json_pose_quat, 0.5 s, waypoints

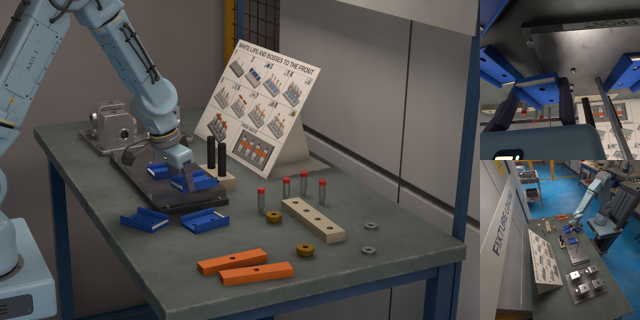R 509 128 70, 24 3 -97, -16 99 -1, 58. Base. Camera -53 -1456 707, 39 86 -33, 91 -41 0
{"arm": {"position": [0.509, 0.128, 0.070], "rotation": [0.123, -0.080, 0.989, 0.007], "gripper": 0.058}, "base": [0.000, 0.000, 0.000]}

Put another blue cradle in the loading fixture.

{"arm": {"position": [0.504, 0.179, 0.071], "rotation": [0.123, -0.002, 0.992, 0.002], "gripper": 0.049}}
